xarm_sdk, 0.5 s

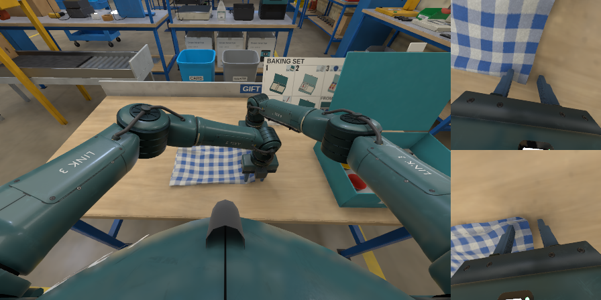R 601 -101 17, 0 5 -100, 4 -100 -5, 48. L 438 -106 16, 6 4 -100, 6 -100 -3, 49. Base. Head 0 49. Camera 107 0 551, 66 0 -75, 0 -100 0
right.set_servo_cartesian([601.4, -101.1, 16.9, -177.0, -0.2, 2.3])
right.set_gripper_position(369)
left.set_servo_cartesian([438.0, -105.6, 16.3, -178.0, -3.3, 3.3])
left.set_gripper_position(378)
base.move(0.0, 0.0, 0.0)
head.move(0.0, 48.8)

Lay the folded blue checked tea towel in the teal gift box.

right.set_servo_cartesian([601.3, -101.1, 10.3, -177.0, -0.2, 2.3])
left.set_servo_cartesian([438.2, -105.4, 10.7, -178.0, -3.3, 3.3])
head.move(0.2, 48.8)
